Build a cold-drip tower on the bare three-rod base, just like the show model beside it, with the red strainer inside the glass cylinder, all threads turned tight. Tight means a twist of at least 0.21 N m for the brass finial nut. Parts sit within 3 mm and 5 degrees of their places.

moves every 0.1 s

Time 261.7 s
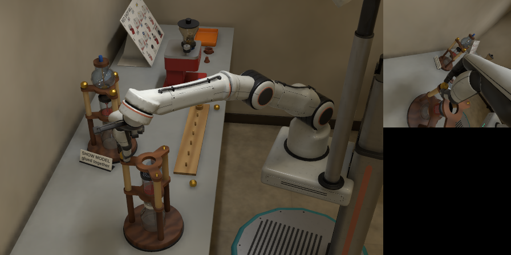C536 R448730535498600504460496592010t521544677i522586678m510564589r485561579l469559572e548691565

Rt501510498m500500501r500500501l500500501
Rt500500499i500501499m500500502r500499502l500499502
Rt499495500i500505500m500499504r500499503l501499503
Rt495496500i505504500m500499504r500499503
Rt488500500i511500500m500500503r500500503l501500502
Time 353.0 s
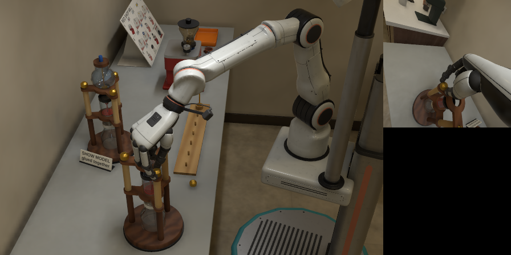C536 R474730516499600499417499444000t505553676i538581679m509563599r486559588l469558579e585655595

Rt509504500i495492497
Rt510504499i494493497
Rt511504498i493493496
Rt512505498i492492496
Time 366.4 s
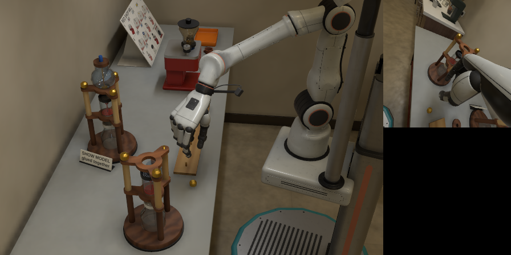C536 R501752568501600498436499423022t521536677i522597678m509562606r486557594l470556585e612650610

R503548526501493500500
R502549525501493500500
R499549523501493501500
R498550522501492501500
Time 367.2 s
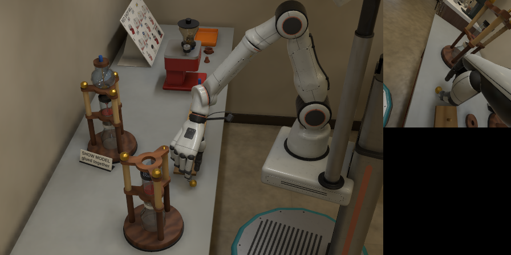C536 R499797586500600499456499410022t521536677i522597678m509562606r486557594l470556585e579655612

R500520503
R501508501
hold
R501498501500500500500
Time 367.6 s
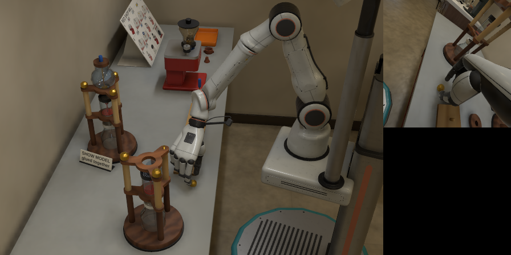C536 R499800586500600500456500410022t521536677i522597678m509562606r486557594l470556585e574657613

hold
hold
R500507500
R500514500500499501500
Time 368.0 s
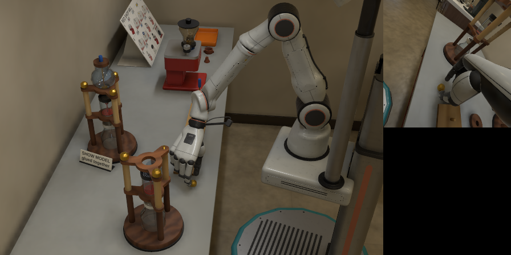C536 R499802586500600500456500410022t521536677i522597678m509562606r486557594l470556585e573657613

R501516500
R501513500
R501508500
hold
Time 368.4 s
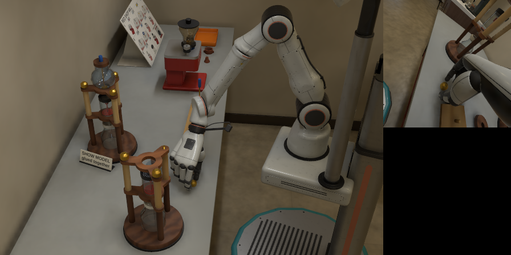C536 R499807586499600500457499410022t522536677i522597678m509562606r486557594l470556585e568660613

hold
Rt500503500i499498500
Rt500505500i499496500
Rt500505500i500495500
Rt500505500i500494500
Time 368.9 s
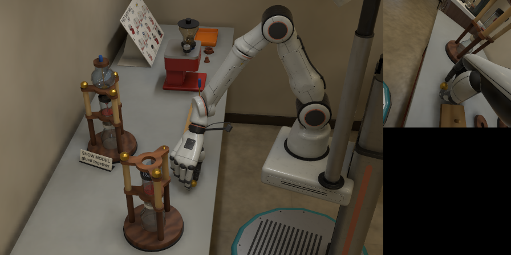C536 R499807586499600499457499410016t522541677i522594678m509562606r486557594l470556585e568660613

R501500501t499505500i500494500
Ri500494500
Rt500505500i501493500
Rt501500500i500495500
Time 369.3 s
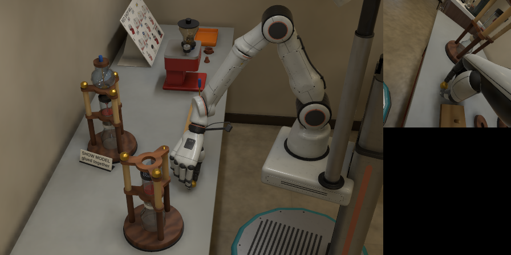C536 R498807586499600499457499410010t521545677i522590679m509562606r486557594l470556585e568660613

Rt501504499i501494498m500500499r500500499l500500499
Rt500508498i501491497m500500496r500500496l500500497
Rt501512497i502489497m500499495l501500496
Rt500511497m500500495r500500496l501501496
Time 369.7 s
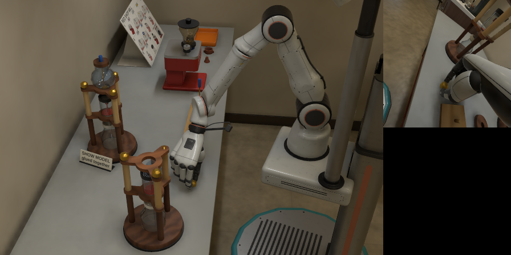C536 R498807586499600499457499410008t522545677i522588679m509562602r486557590l470556581e568660613

Rt501512497i502489497m500500495r500500496l501501496
Rt500511497m500500496r500500496l501501497
Rm500500496r500501496l500501497
Rm500500496r499501496l500501497
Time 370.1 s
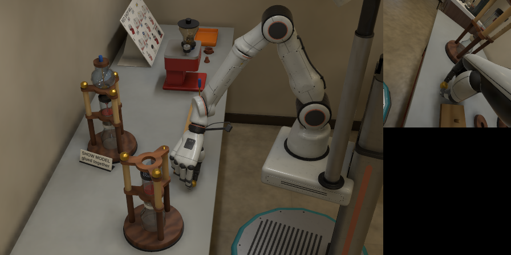C536 R498807586499600499457499410008t521545677i522588679m509562596r486558585l470558577e568660613

Rm500500496r499501496l500501497
R502499501m500500496r499501496l500501497
R501491500m500500496l500501497
R500480499500498499500
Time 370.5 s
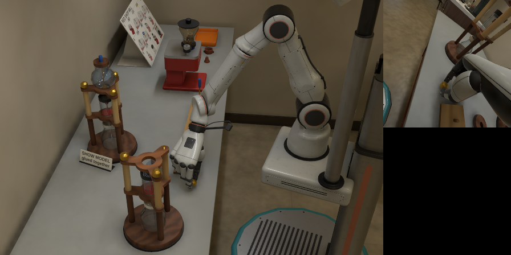C536 R499806586499600499457499410008t521546677i522588679m509562592r486558581l469559573e569659613

R497466496500494499500m500501497r500502499
R495457493500490499500
R493451491500487499500
R494450490500484499500m500501500r500502499
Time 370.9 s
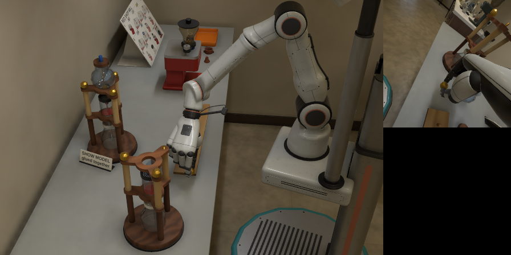C536 R496786583500600500472500404009t521546677i522588679m509563589r486560580l469559572e578656612

R495448490499482499500
R496448491499482499500
R497448491500482498500
R497449489500482498500
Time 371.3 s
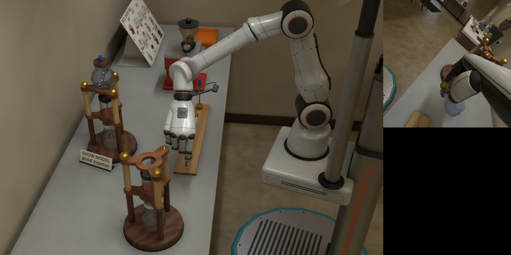C536 R495764578500600500499500400009t521546677i522588679m509564589r486561579l469559572e582654610

R495449488500482499500
R494450486500483499500
R492451482500483499500t502510498
R490454479499483499500
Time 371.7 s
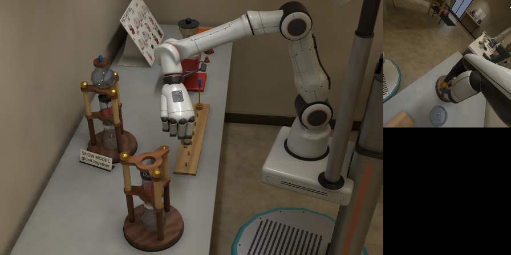C536 R492743572499600500524500403009t522545677i522588679m509564589r486561579l469559572e580655608

R487458475499484498500
R483461471500484499500
R479468466500485499500
R478474463500487499500
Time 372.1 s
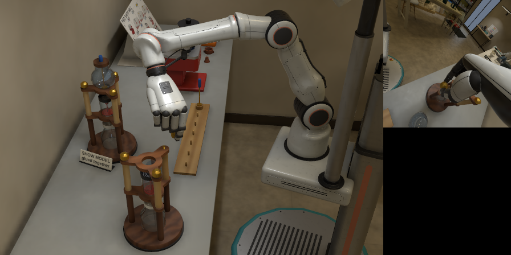C536 R484728558500600500546500411009t522545677i522588679m509564589r486561579l469559572e568660604

R478483465500489499500
R481490470500492500500
R488500481499495500500
R495505490499497500500
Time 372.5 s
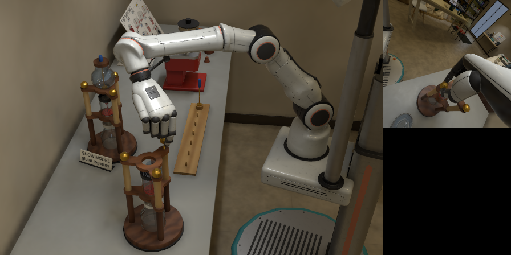C536 R477726547501600500555499417009t522545677i522588679m509564589r486561579l469559572e554669597

R499504497
hold
hold
hold
R501499501499500500500
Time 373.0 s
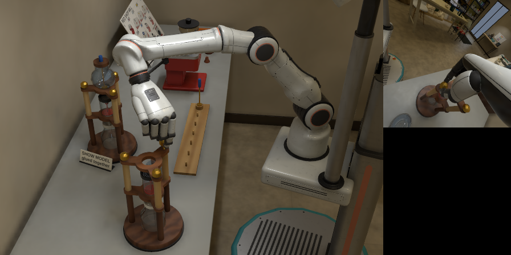C536 R477726547501600500556499417009t522545677i522588679m509564589r486561579l469559572e553670596

R500501502498500497500
R500503502498500496500
R500504501
R501504500
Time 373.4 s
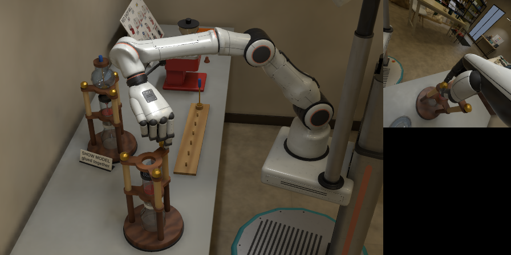C536 R477728547505600498556495417009t522545677i522588679m509564589r486561579l469559572e551672597

R502504500
R502505501t500511497i501489497
R502503501
R501498501
hold
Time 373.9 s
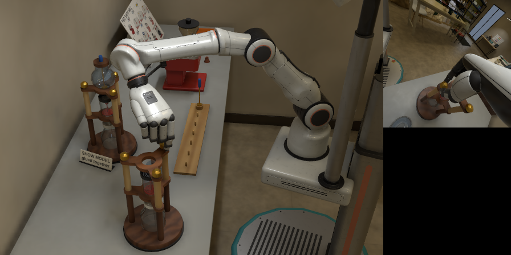C536 R477730547505600498556495417009t522546677i522588679m510564589r486561579l469559572e551672597

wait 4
Rt501510498i502490498m500500501r500500501l500500501
Rt500500499i500501499m500500502r500499502l500499502
Rt500495500i500505500m500499504r500499503l501499503
Rt495496500i504504500m500499504r500499503
Rt488500500i511500500m500500503r500500503l501500502
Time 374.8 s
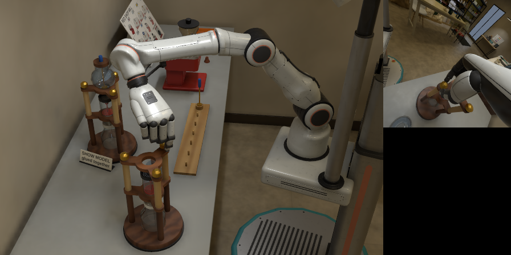C536 R477729547505600498556495417014t521542677i523592679m510563593r486560583l469558575e551672597

Rt483505500i515494500m500500503r500500502l500500502
Rt485508500i513492500r500500502
Rt494509500i506492500m500500502l500499502
Rt503510499i499490498r500499502
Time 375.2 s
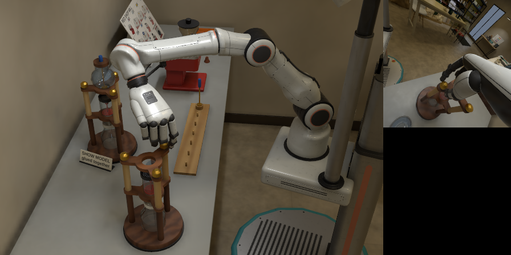C536 R477729547505600498556496417004t503549677i540585679m510563596r486560585l469558577e551672597

Rt508511499i494488497m500500501l501500501
Rt510507500m500500501
Ri495491498m500500501l501500501
Rt509505499i495492497
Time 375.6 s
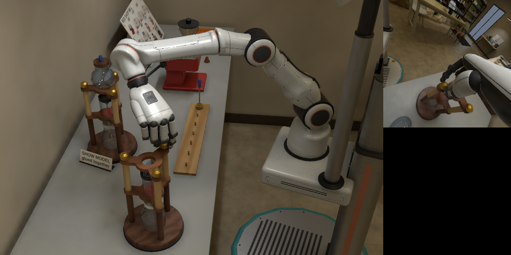C536 R477729547505600498556495417000t508553677i538583679m510563597r486559587l470557579e551672597

Rt510505498i494492496m500500501r500500501
Rt511505498i493492496
Rt511506497i492491496
Rt512507498i493490497
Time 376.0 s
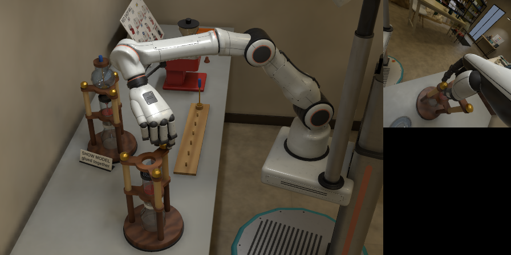C536 R477730547505600498556495417005t513549677i531587679m509563598r486559588l470557579e551672597

Rt512509497i494490496
Ri496489497
Rt505499500i496500500
Rt503497500i498502500
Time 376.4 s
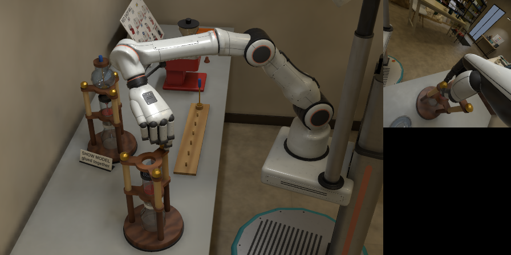C536 R476730547505600498556496417009t520546677i523588679m510563598r486559588l470557579e551672597

Rt502495500i499504500
Rt499497499i502503499
Rt491499500i508501500
Rt485504500i514497500m500500501
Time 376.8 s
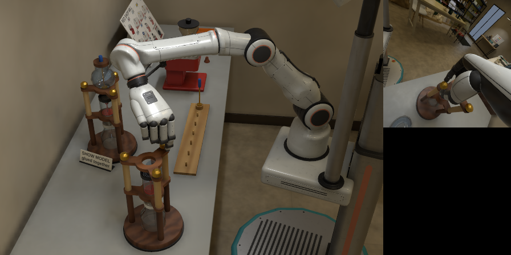C536 R477729547505600498556496417015t519541677i525592679m510563598r486559588l470557579e551672597

Rt484508500i515493500
Rt490509500i509492500
Rt499510500i502491499
Rt507511499i496489498
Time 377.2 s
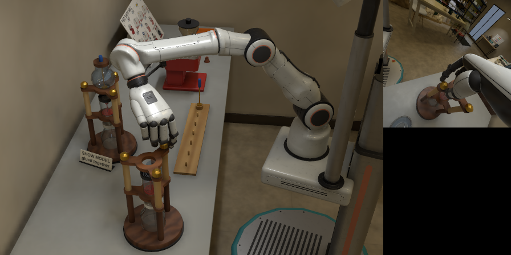C536 R477729547505600498556495417001t504551677i540584679m510563599r486559588l470557579e551672597

Rt509511499i494488497
R501499501t509505499i494491497
Rt509505499
Rt510505499i494492497
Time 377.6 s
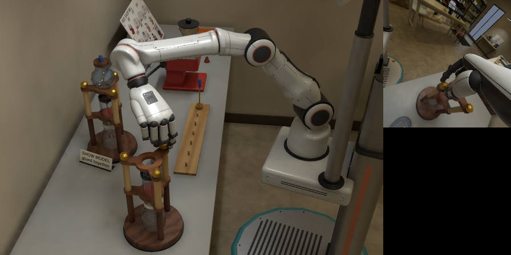C536 R477729547505600498556495417000t508553677i537583679m510563599r486559588l470557579e551672597

Rt511505498i494492496
Rt512506498i493492496
Rt512507497i493491496
Rt512508498i493490497
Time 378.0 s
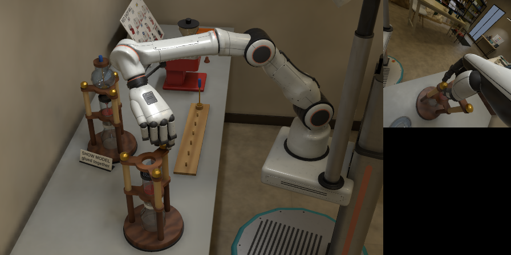C536 R477730547505600498556495417006t514549677i529587679m510563599r486559588l470557579e551672597

Rt511509497i494489497
Rt510510497
Rt504498500i498501500
Rt503495500i500504500
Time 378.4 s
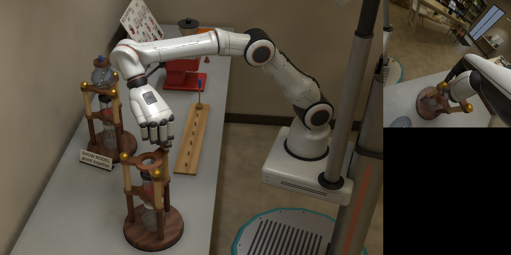C536 R476730547505600498556495417008t520546677i522588679m510563599r486559588l470557579e551672597

Rt501495500i501504500
Rt495497500i506502500
Rt487502500i512498500
Rt483507500i515494500
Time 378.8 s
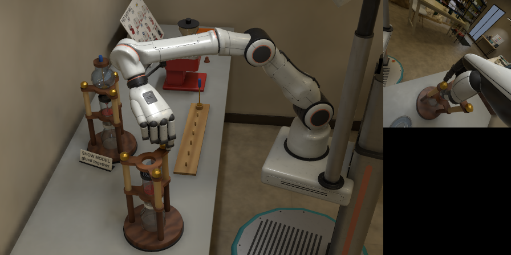C536 R477729547505600498556496417015t515542677i529591679m510563599r486559588l470557579e551672597

Rt486509500i512492500
Rt496509500i505492499
Rt505510499i498490498
Rt509511499i494488497
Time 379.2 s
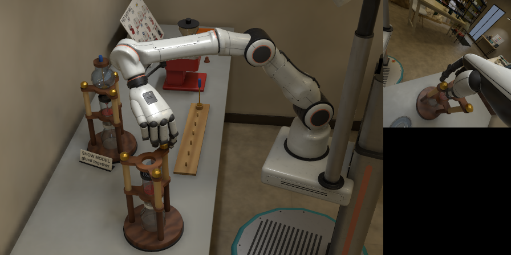C536 R477729547505600498556495417000t505553677i540583679m510563599r486559588l470557579e551672597

Rt509506499i494490497
Ri494491497
Rt509505499i494491497
Rt510505498i494491496
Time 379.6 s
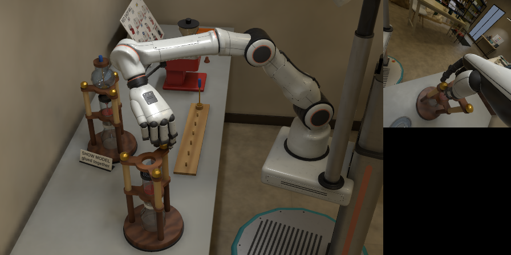C536 R477729547505600498556495417000t508552677i537584679m510563599r486559588l470557579e551672597

Rt511506498i493491496
Rt511507497i492491496
Rt511508497i493490496
Rt510509497i494489496
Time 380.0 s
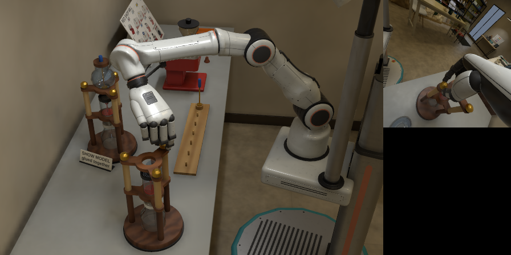C536 R477730547505600498556495417007t516547677i527587679m510563599r486559588l470557579e551672597

Rt509511497i496489497
Rt504499500i497500500
Rt502497500i499503500
Rt501495500i500504500
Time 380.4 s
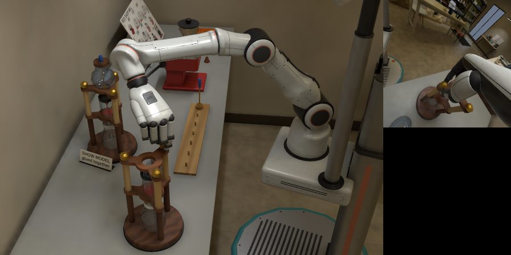C536 R477730547505600498556495417011t521544677i522590679m510563599r486559588l470557579e551672597

Rt497497500i503503500
Rt490500500i509500500
Rt485505500i515495500
Rt485508500i515492500
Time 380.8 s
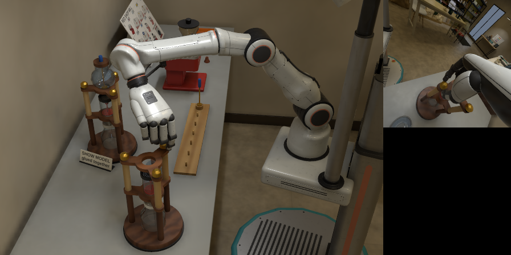C536 R477729547505600498556496417013t512543677i532590679m510563599r486559588l470557579e551672597

Rt492509499i508492499
Rt501510499i500491498
Rt507511499i494489497
Rt508510499i493488497
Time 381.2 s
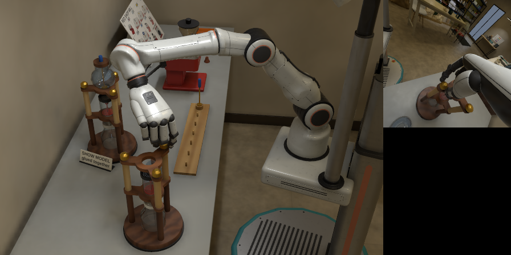C536 R477730547505600498556495417000t506554677i539582678m510563599r486559588l470557579e551672597

R501499501t509505500i495491498
Ri495491497
Rt510504499i494492497
Rt511505498i493492496
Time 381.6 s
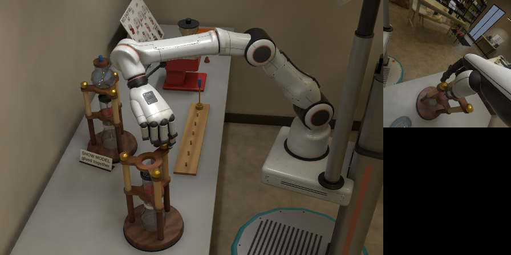C536 R477729547505600498556496417001t508552677i535584679m510563599r486559588l470557579e551672597

Rt512506497i493491496
Rt513507497i493491496
Rt512509497i494490496
Rt511510497i495489496
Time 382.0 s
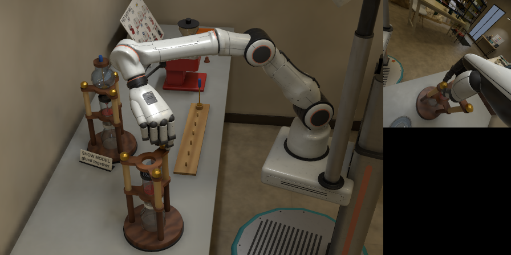C536 R477730547505600498556496417007t517547677i526588679m510563599r486559588l470557579e551672597

hold
Rt503497500i498502500
Rt502495500i500505500
Rt500495500i501504500
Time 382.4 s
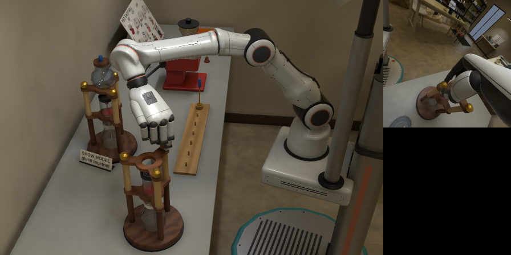C536 R477730547505600498556496417012t521544677i522590678m510563599r486559588l470557579e551672597

Rt494498500i507502500
Rt486503500i513497500
Rt483507500i515493500
Rt488509500i511492500
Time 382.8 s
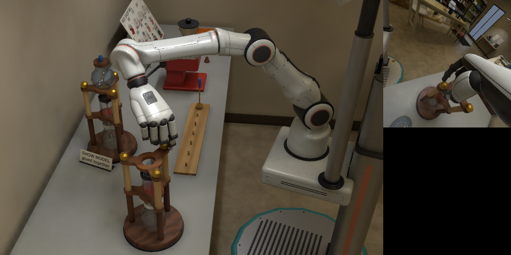C536 R477730547505600498556496417012t511543677i533590678m510563599r486559588l470557579e551672597

Rt497509500i503492500
Rt506511499i497490498
Rt509511499i493487497
Rt509506499i494490497
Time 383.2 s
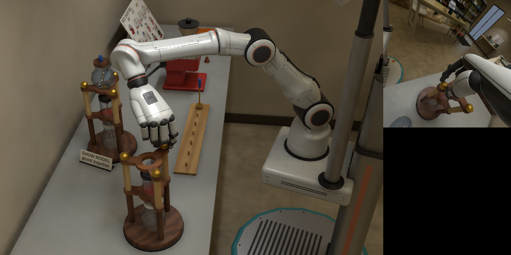C536 R477730547505600498556495417000t506554677i539583679m510563599r486559588l470557579e551672597

Rt509505499i495491497
Rt510504499i495491497
Rt511505499i494491497
Rt512505498i493491496
